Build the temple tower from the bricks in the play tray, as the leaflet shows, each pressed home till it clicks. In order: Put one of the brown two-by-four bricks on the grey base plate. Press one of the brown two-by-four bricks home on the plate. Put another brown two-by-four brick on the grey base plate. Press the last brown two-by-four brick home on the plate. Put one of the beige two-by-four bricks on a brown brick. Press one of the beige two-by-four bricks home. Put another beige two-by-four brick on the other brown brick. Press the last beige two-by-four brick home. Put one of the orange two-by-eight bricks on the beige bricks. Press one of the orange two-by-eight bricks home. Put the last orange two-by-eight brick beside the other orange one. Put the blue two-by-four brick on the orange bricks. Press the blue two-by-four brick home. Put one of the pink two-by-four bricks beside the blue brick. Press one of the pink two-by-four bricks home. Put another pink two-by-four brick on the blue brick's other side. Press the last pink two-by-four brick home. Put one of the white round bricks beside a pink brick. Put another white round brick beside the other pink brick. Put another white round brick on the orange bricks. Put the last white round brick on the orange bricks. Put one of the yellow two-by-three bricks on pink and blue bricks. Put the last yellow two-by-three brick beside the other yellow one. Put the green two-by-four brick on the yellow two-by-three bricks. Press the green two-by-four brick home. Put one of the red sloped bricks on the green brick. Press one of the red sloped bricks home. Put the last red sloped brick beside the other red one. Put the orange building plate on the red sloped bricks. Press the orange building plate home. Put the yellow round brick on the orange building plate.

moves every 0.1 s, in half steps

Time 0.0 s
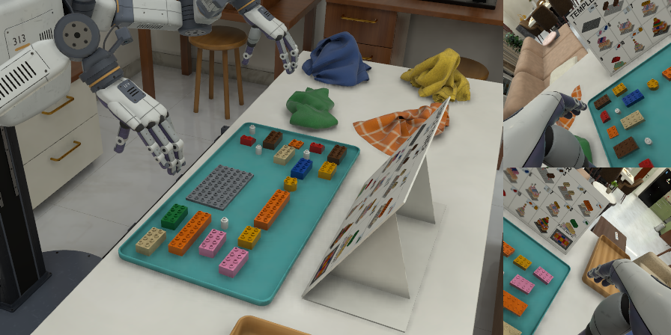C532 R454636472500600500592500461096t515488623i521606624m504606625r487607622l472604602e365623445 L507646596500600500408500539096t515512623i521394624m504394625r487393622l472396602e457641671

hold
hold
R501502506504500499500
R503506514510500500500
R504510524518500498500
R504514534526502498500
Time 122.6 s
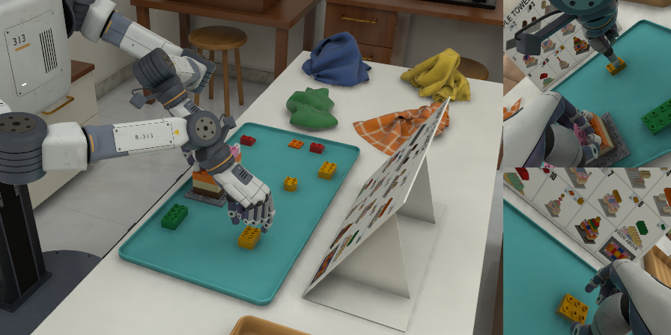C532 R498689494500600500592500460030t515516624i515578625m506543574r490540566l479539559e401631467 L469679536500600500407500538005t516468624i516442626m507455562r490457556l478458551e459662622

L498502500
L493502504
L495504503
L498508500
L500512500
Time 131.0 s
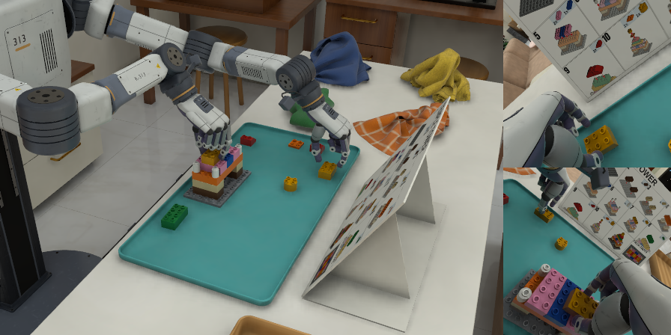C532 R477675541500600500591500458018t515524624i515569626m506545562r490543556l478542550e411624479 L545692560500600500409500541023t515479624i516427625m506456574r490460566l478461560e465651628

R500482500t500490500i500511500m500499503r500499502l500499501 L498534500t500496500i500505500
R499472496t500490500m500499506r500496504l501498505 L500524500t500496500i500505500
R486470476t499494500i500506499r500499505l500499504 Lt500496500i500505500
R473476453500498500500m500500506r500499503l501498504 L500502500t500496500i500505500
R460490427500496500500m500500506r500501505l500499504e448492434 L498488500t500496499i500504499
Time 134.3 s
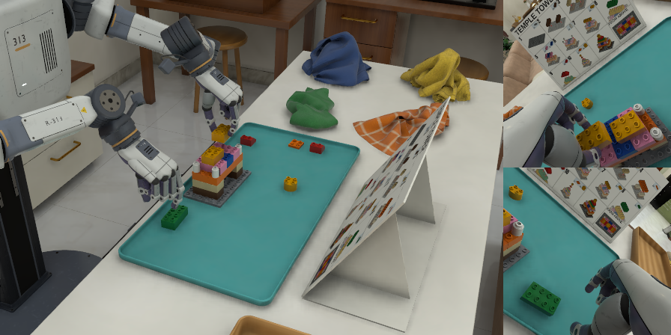C532 R453679499500600500593500464030t515516624i515578625m506544574r490540566l479539560e372626447 L482667553500600500408500539015t515474624i515434625m506455562r490457556l478458551e463655638

hold
hold
L503512497500504498500
L505522497500508498500
L505528497500506498500
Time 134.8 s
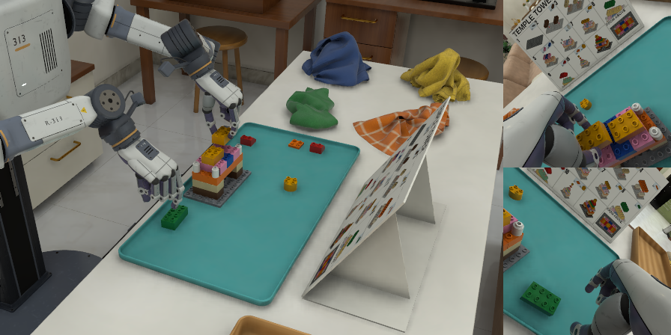C532 R453679499500600500593500464030t515516624i515578625m506544574r490540566l479539560e372626447 L482669552501600500409501542015t515474624i515434625m506455562r490457556l478458551e462656639

L502526500
L499520496
L496510493
L497506495
L500506498e500496502
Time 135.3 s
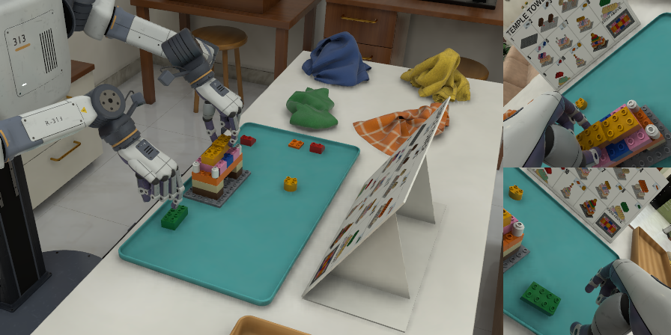C532 R453679499500600500593500464030t515516624i515578625m506544574r490540566l479539560e372626447 L482673551501600499410501543015t515474624i515433625m506455562r490457556l478458551e461658639

L502506500
L504502499
L499500502
L495500503
L495502503
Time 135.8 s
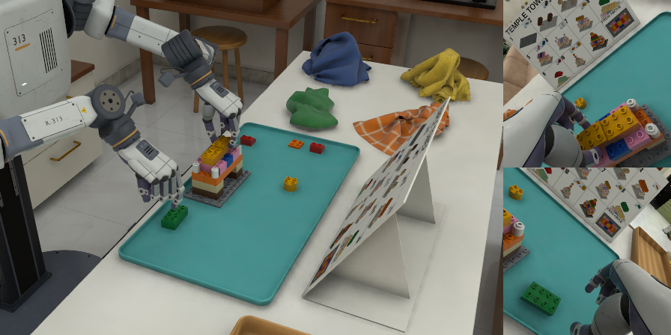C532 R453679499500600500593500464030t515516624i515578625m506544574r490540566l479539560e372626447 L482674551501600499410501543015t515474624i515433625m506455562r490457556l478458551e461658640

hold
L502500500
L506502499
L504504499
L500506500
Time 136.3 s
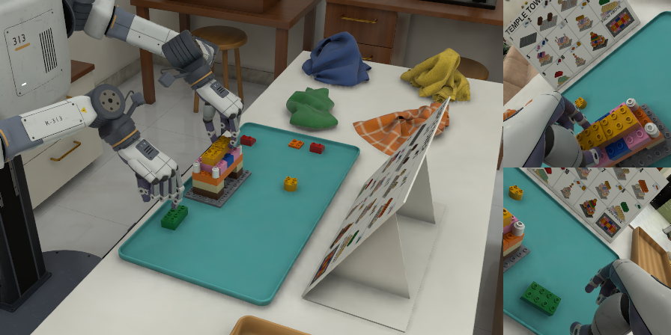C532 R453679499500600500593500464030t515516624i515578625m506544574r490540566l479539560e372626447 L482675551501600499410501543015t515474624i515434625m506455562r490457556l478458551e461658640

L498512500503500503500
L498516500
L498518500499500496500
L497520503495500489500
L499520502500500502500
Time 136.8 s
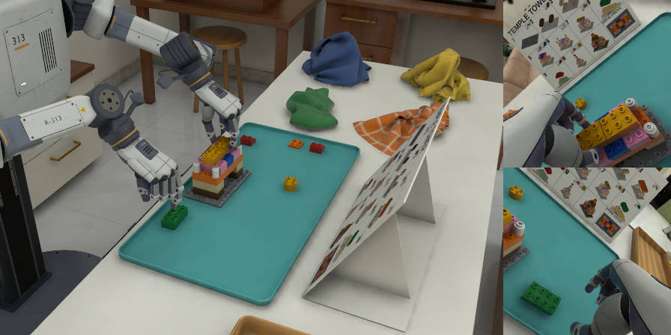C532 R452679499500600500593500464030t515516624i515578625m506544574r490540566l479539560e372626447 L482675551503600499409503542015t514474624i515433625m506455562r490457556l478458551e461659641

L502520500508500517500
L502518500506500509500
L496518501498502492500
L497516503496500493500
L499516502500500502500
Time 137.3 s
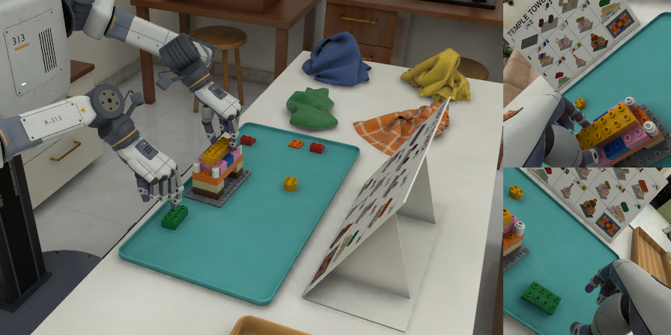C532 R452679500500600500593500464030t515516624i515578625m506544574r490540566l479539560e372626447 L482676551504600498410504543014t514473624i515432625m506455562r490457556l478458551e460659641

L500516500503500505500
hold
hold
L500506500t502485496i503518495
R504500499 L502498500t501495499i501506499
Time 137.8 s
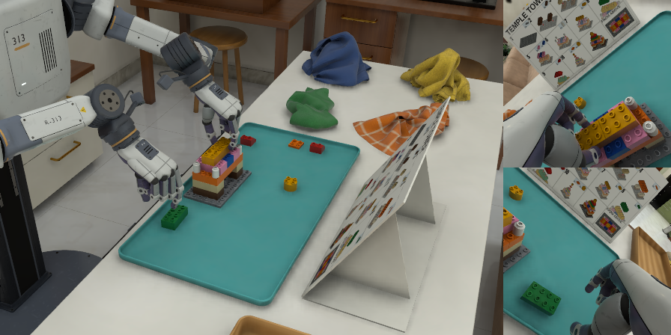C532 R453679499500600500593500464030t515516624i515578625m506544574r490540566l479539560e372626447 L482676551502600499410502543015t515473624i515432625m506455562r490457556l478458551e461659640

L502494500t500501500i500499500
L502490500t500503500i500497500
L500478500t500504500i500495500
R499500502 L500470502500504500500t500510500i500490500m500501505r500502504l501502502
R502502510 L502472508500518500500t500508500i500492500m500501506l501502506
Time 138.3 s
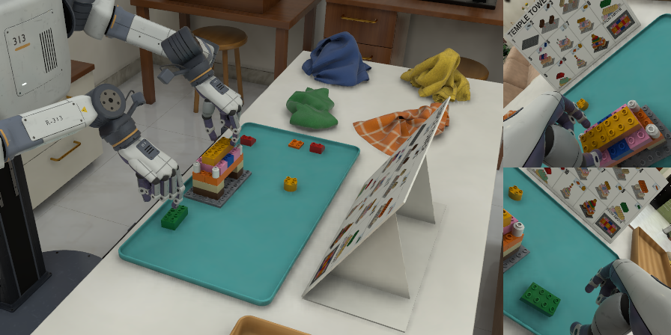C532 R453679499500600500593500464030t515516624i515578625m506544574r490540566l479539560e372626447 L482672551502600500410502543021t515477624i515428626m506455563r490457556l478458551e462657639

R509504521 L506480517500534500500i500496500m500499507r500502507l500501504
R514514534 L508488527500548502500m500500506r500500504l500501503
R518526543 L509494531500556502500m500500505r500500504l500500502e493484565
R516536543 L510496533500560500500m500501504r500500502
R514538536 L509498531500560500500r500500502l500500502
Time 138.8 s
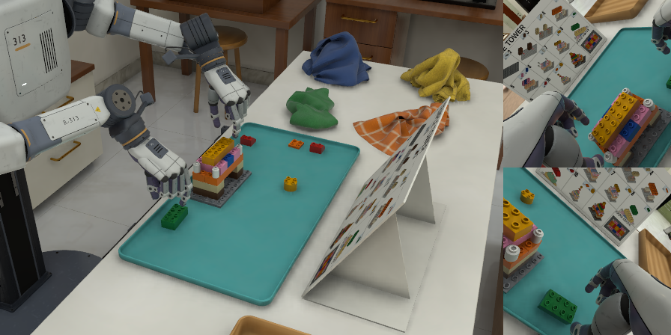C532 R456684508500600500593500464030t515516624i515578625m506544574r490540566l479539560e380629451 L484669558501600500435501576031t515485624i515422626m506456573r490459564l478461557e461653652

R509534522 L509498531498562500500r500500502
R505524513 L511500530498562500500l500500502
R501514504 L509502531500562500500r500501501l501500501
L509504531500560500500
L509504531500560500500
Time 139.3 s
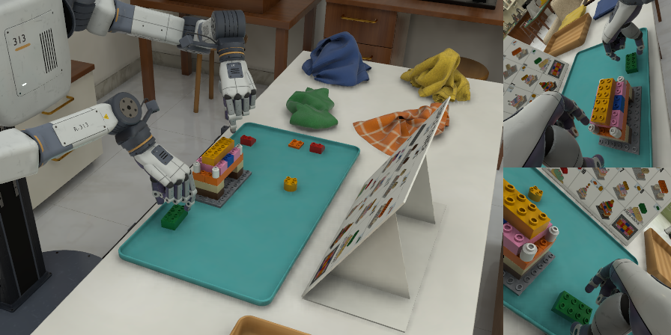C532 R458689511500600500593500464030t515516624i515578625m506544574r490540566l479539560e384632454 L486669565501600499484501599031t515485624i515422626m506456574r490460566l479461559e458651661

L509506531500560500500
L509506531500562500500
L511506530500562500500
L511506528500562500500
L509506529502562500500
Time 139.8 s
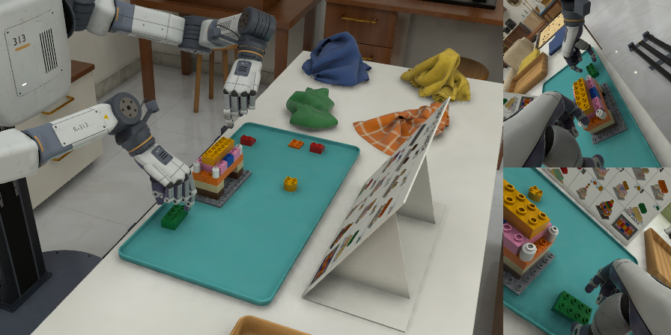C532 R458689511500600500593500464030t515516624i515578625m506544574r490540566l479539560e384632454 L489670573500600499537501593031t515485624i515422626m506456574r490460566l479461559e460651658

L509508531502562500500
L509510531502562500500
L509510529500560500500
L509512531502560500500e517468477
L509514531502562500500e520446487
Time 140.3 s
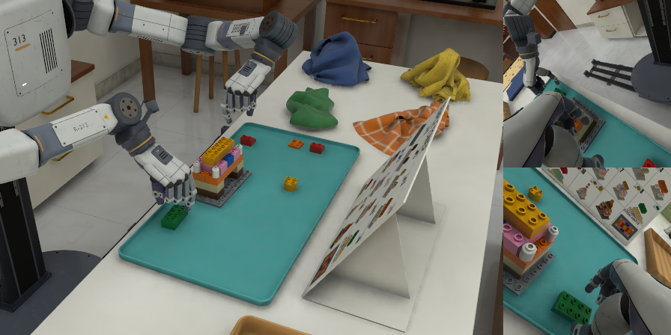C532 R458689511500600500593500464030t515516624i515578625m506544574r490540566l479539560e384632454 L491673581500600499580501560031t515485624i515422626m506456574r490460566l479461559e463647651

L509512531502560500500e518442490
L509514531500560500500e517444486
L509516531500560500500e515446484
L511520530500562500500e510452483
L509522529500560500500e510456481
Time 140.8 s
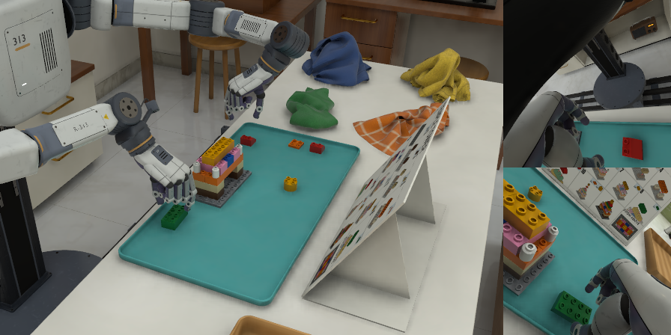C532 R458689511500600500593500464030t515516624i515578625m506544574r490540566l479539560e384632454 L493676588500600500599500516031t515485624i515422626m506456574r490460566l479461559e467633648

L509528529500560500500e508458482
L509532529501558498500e507460484
L508538525501552498500e503470487
L507540521500542500500e502482489
L503538514500528500500e502494491
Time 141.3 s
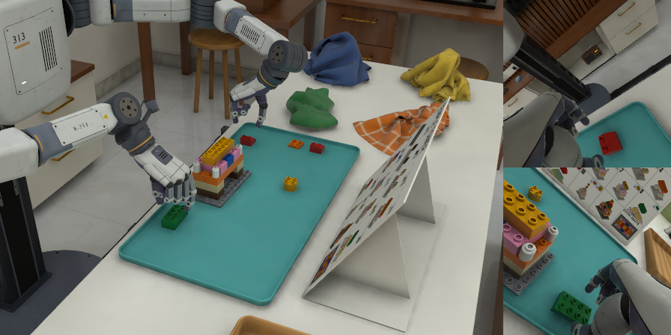C532 R458689511500600500593500464030t515516624i515578625m506544574r490540566l479539560e384631454 L496685596500600500593500464031t515485624i515422626m506456574r490460566l479461559e468625644

L501530506500514500500e501508496
L500516502e501510498
L500506500e501506498
L500500500e500498500
hold
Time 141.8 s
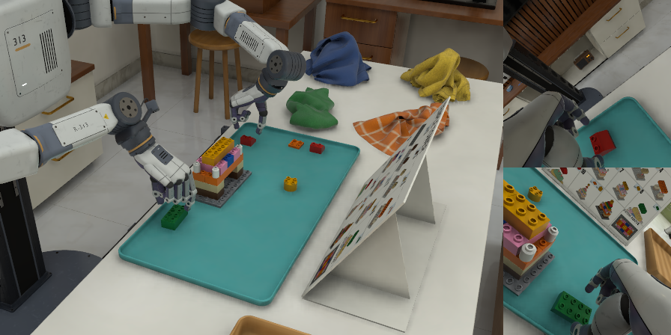C532 R458689511500600500593500464030t515516624i515578625m506544574r490540566l479539560e384632454 L496689597500600500591500458031t515485624i515422626m506456574r490460566l479461559e468626644

hold
R500522502t500505500i500495500
R500540502
R500538500t500505500i500495500e500514502
R500524500t500504500i500495500e502502501
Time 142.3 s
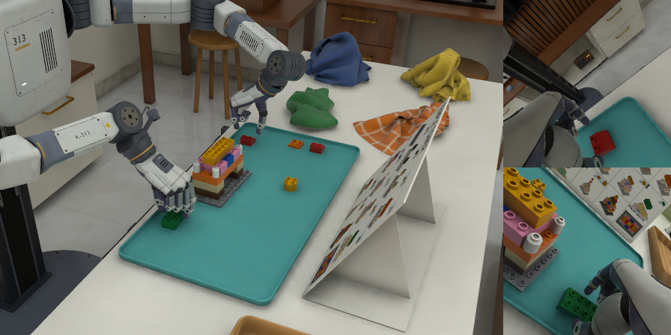C532 R458695511499600500593501464024t515520624i515573625m506544574r490540566l479539560e384635454 L496689597500600500591500458031t515485624i515422626m506456574r490460566l479461559e468626644

R500510500t500504500e500502500
Rt500504500i500495500
Rt500504500i500496500
Rt500504500i500495500
Ri501496499
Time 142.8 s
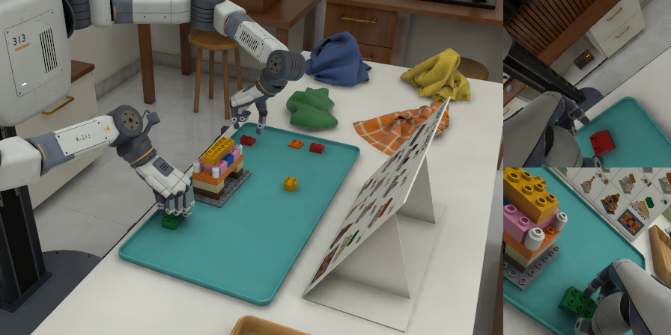C532 R458696511500600500593500464017t515524625i515568626m506544574r490540566l479539560e384635454 L496689597500600500591500458031t515485624i515422626m506456574r490460566l479461559e468626644

R500498500t501512497i502488497m500500498r500500498l500500498
R500486500t502520494i503480494m500500497r500500497l501500497
R500468502t502523493i503479493m500500497r500500497
R504444507t502523493i503477493m500500497r500500497l501501497
R509428514m500500497r500500497
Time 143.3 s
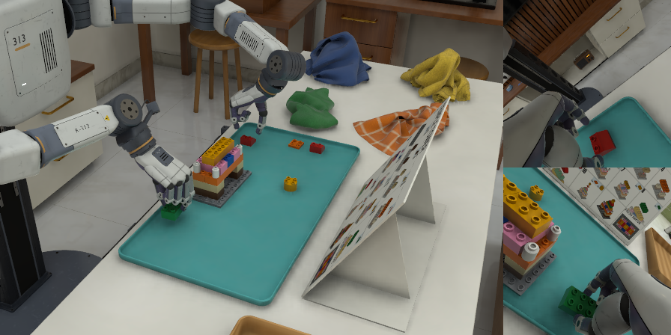C532 R458688512500600500593500464014t515526624i516567625m506544570r490540562l479540556e384633454 L496689597500600500591500458031t515485624i515422626m506456574r490460566l479461559e468626644

R522414532500502500500m500500497r500500497l500500498e538452520
R532412550i503478492m500500497r500500497l500500498
R543418570500504500500
R550430581500506500500m500500497r500501497l500501498
R554448590500506500500
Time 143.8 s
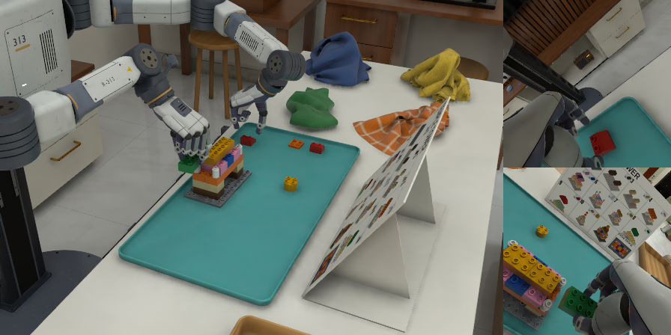C532 R468668527500600500592500461015t515526624i515566625m507544566r490540558l479540553e398622464 L496689597500600500591500458031t515485624i515422626m506456574r490460566l479461559e468626644

R557462594500506500500m500500497l500501498e578474589
R551478585500506500500m500501498r499501499
R541490569
R527502547500502500500
R519508526500502500500t503523493r500502499l500501500
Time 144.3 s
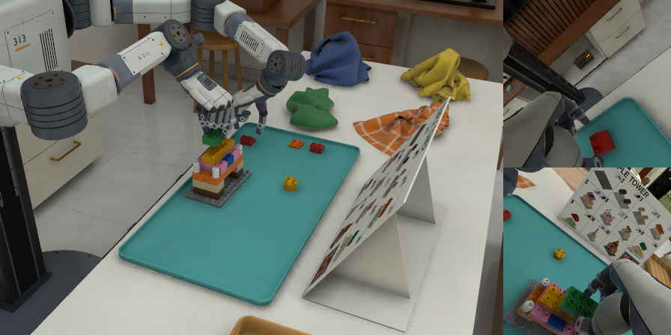C532 R479664545499600500591501457015t515526624i515566625m507545563r490541557l478541551e413619483 L496689597500600500591500458031t515485624i515422626m506456574r490460566l479461559e468626644

R509508512
hold
R500500500
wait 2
R500512500500500498500
R500522500
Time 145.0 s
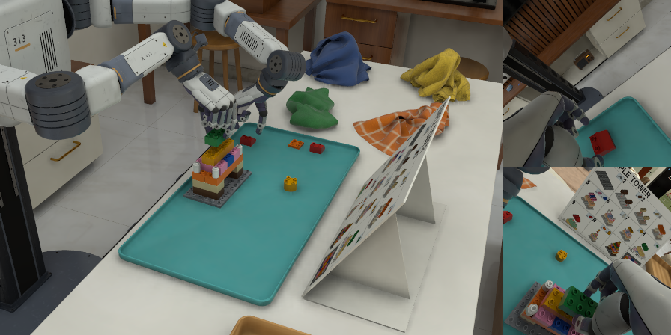C532 R480666546500600500590500457015t515526624i515566625m507545563r490543556l478542551e415620484 L496689597500600500591500458031t515485624i515422626m506456574r490460566l479461559e468626644

R500524500
R502516500
R502510500
R504506499
R502502501
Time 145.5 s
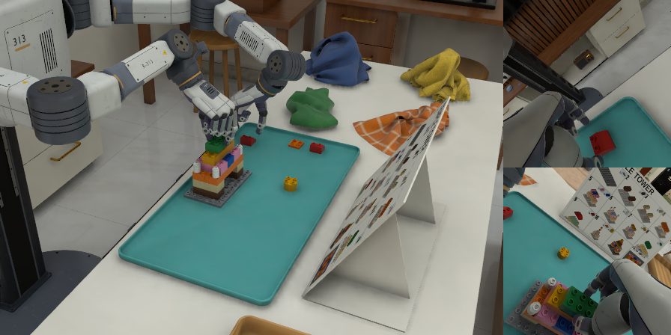C532 R480670546500600500590500457015t515526624i515566625m507545563r490543556l478542551e415622484 L496689597500600500591500458031t515485624i515422626m506456574r490460566l479461559e468626644

R499502504
R497502503
R494502501
R497502497
R501502494
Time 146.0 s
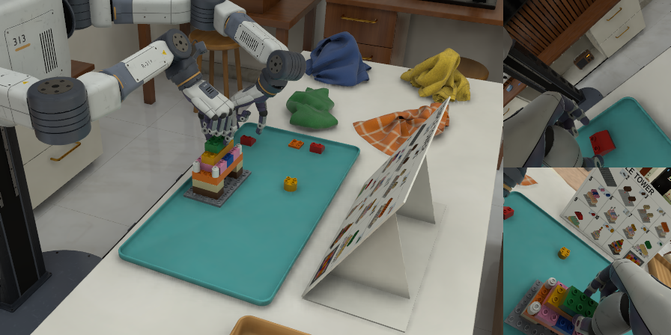C532 R479670546500600500590500457015t515526624i515566625m507545563r490543556l478542551e415622484 L496689597500600500591500458031t515485624i515422626m506456574r490460566l479461559e468626644

R503502495
R506502499
R502504501
R499508502e498494500
Re500496500
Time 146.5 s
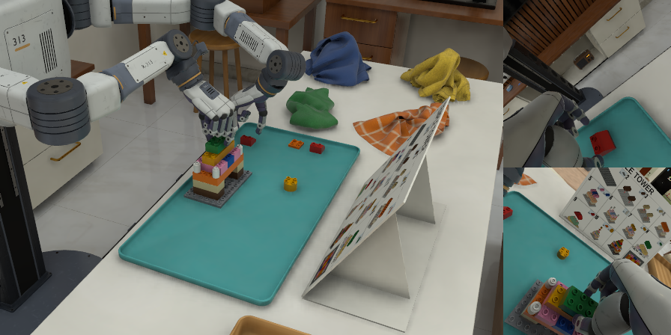C532 R480670546500600500590500457015t515526624i515566625m507545563r490543556l478542551e415622484 L496689597500600500591500458031t515485624i515422626m506456574r490460566l479461559e468626644

R499510502
hold
hold
R499506502t501517495i503483495
R500502500t500506499i501494499
R500498500t500499500i500501500
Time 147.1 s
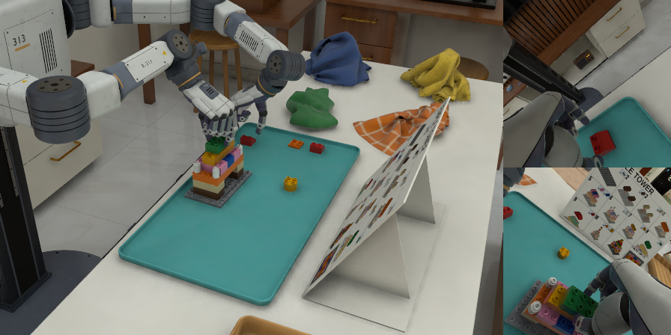C532 R480670546500600500590500457016t515526624i515568625m507545563r490543556l478542551e415622484 L496689597500600500591500458031t515485624i515422626m506456574r490460566l479461559e468626644

R500492500t500497500i500503500
R500478502t500495500i500504500
R497464503t500490500i500510500m500499505r500498503l501498502
R472472513t500492500i500508500m500500506r500497504l500499502
R452492522t500495500i500505500m500500506r500498506l501498505
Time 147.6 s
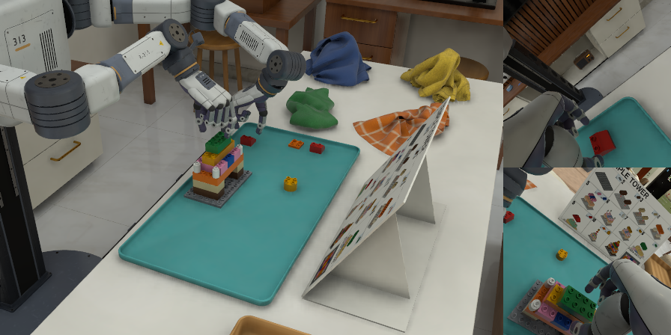C532 R476664548500600500590500457030t515516624i515578625m507545568r490541559l478541553e414619484 L496689597500600500591500458031t515485624i515422626m506456574r490460566l479461559e468626644

R461510517m500500506l500499504
R483520508
R496530501m500499504r500500502l500500502e500510498
R495534503r500500502e500512498
R491544504r500500502l501500502e501516498
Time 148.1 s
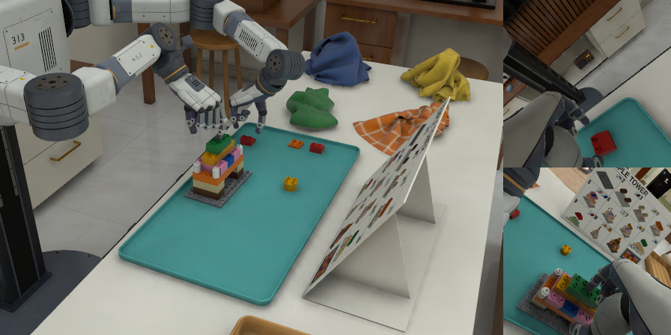C532 R472667550503600500590497457032t515515624i514581625m507544574r490540564l478539558e414621484 L495689597500600500591500458031t515485624i515422626m506456574r490460566l479461559e468626644

R492550502r500500502
R496546501i501496501
Ri502495501l500500501
R498544499i502494501
R498544499503498514500i503493501
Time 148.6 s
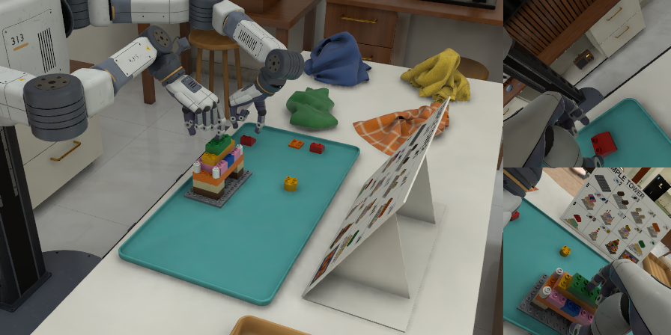C532 R472668550507600499590493457033t515515624i514582625m507543574r490540566l479539559e414621484 L495689597500600500591499458031t515485624i515422626m506456574r490460566l479461559e468626644

Ri503492501
Ri503491501
hold
R500530500i503490502 Lt501495501i500506500
R503506497i503489502 L508506498
R505490497i503489501 L508516498i500506499
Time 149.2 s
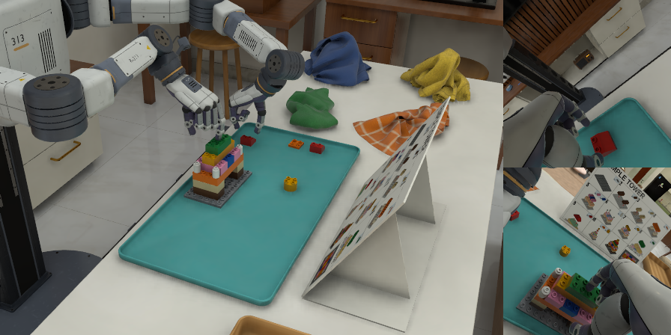C532 R472667549505600499590495457032t515515624i515580626m507543574r490540566l479539559e414621484 L496689597500600500591500458025t515481625i515426626m506456574r490460566l479461559e468626644

R504482499i502490500 L504532499t500495500i500506500
R498472500i501494499 L499536502t500495500i500505500
R496466499i499504499 L499528502t500495499i500504500
R493460489i498507499 L500516500t500495500i500506500
R486452476 Lt500496499i500504499
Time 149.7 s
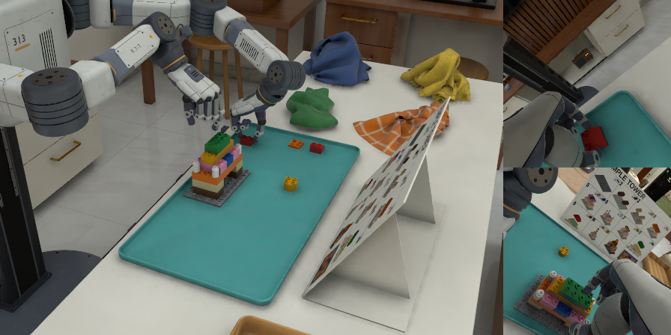C532 R471660549501600500591500458029t515515624i516574626m507543574r490540566l479539559e414617483 L496696597500600500591500458017t515476624i515432626m506456574r490460566l479461559e468629643

R476442460e476468467 L500496498t501489497i502513496m500500498r500499498l500500499
R464438445e461462449 L500480498t501480494i503521493m500500497r500500497l500500497
R455440432i500501500 L497460495500492500500t501477493i503522492m500500497r500500497
R450446425 L495444487500478500500t502477493i503521493m500500497r500500497l501500497
R449452422 L493440477500462500500m500500497r500500497
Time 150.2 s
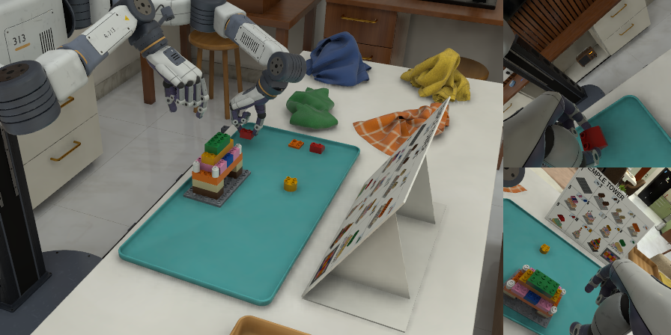C532 R462646535501600500591499458031t515515624i515578625m507543574r490540566l479539559e403610470 L496689595500600500593500464015t515475624i515434625m506456571r490460563l479461556e468627644

R448458420 L491444469500448500500m500500497r500500497l501499498e500476510
R446464420 L490452465500442500500m500500497r500500497l500500498
R446468418e420492441 L489458463500440500500
R449472422e422494448 L487466464500440500500i503522493m500500497r500499497l500500498
R458480434e431496459 L488470466498440500500
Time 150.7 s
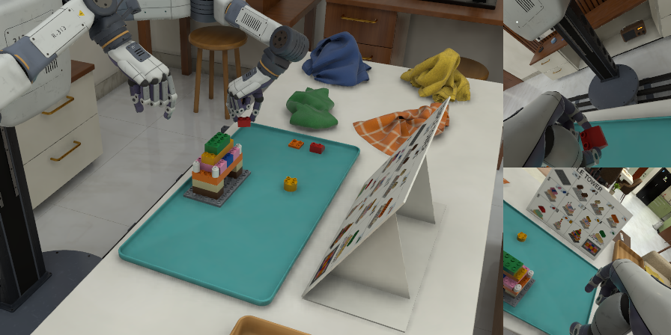C532 R450637516501600500591499458031t515515624i515578625m507543574r490540566l479539559e384608454 L493677588501600500600499508015t515474624i515434625m506456567r490460559l479461553e468622648

R468492452e448504471 L488474466499440502500m500500497l500499498
R480500468 L490476465498440500500
R488504482 L489478463500440500500m500499498r499499499l500499499
L490478465500440500500
L487480464498438500500
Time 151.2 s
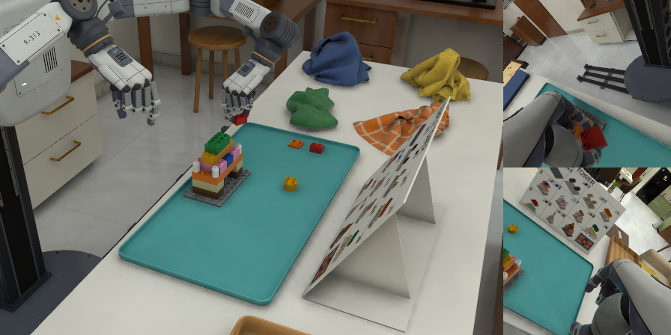C532 R443635506501600500591500458031t515515624i515578625m507543574r490540566l479539559e375609450 L490670578500600501579499562015t515474624i515434625m507455563r490458556l478459551e466620655

R502500500 L487482464498438500500r500498499l500499500e487484534
L488484466498440500500
L490482465500440500500
L489484463500440498500
L487486464500440498500
